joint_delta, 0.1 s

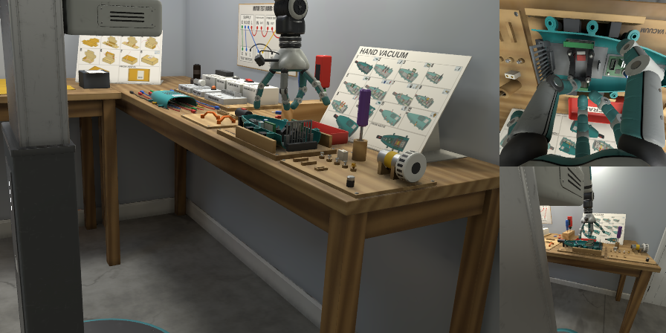R joints 4 42 112 -10 27 -36, 541 -50 965, 0 -8 -100, 76 65 -5, 18, tips 0 -19 147, 82 -27 147, 11 15 147, -8 11 147, -110 -36 130. Torso joints 856. Base. Camera -221 -1229 1179, 46 84 -27, 88 -47 4

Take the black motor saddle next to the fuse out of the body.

R489507492483502419499t500500500i500500500m500499500r500501500l499500499 B500500500
